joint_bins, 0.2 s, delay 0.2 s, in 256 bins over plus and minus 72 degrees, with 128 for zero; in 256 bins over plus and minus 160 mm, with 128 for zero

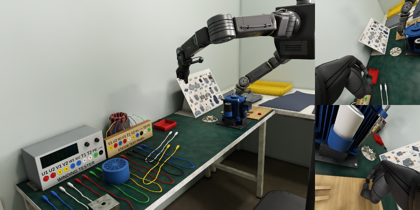R joints 40 35 -79 65 90 -24 -47, 496 -154 37, 0 0 -100, 54 84 1, 3, tips 15 27 90, 15 49 92, 6 37 56, -8 34 50, -18 33 46. L joints 101 73 -120 102 103 -34 -22, 508 321 320, 0 0 -100, -76 65 -1, 4, tips 14 -27 90, 15 -48 92, 5 -38 52, -9 -35 47, -18 -35 42. Torso joints 870. Base. Camera -338 1377 627, 68 -67 -29, -72 -69 -8

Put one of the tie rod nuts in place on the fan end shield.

136 129 129 138 128 116 128 1 128 128 128 128 128 128 128 128 128 128 128 128 128 128 128 128 128 128 128 128 128 128 0 128 128 128 128 128 128 128 128 128 128 128 128 128 128 128 128 128 128 128
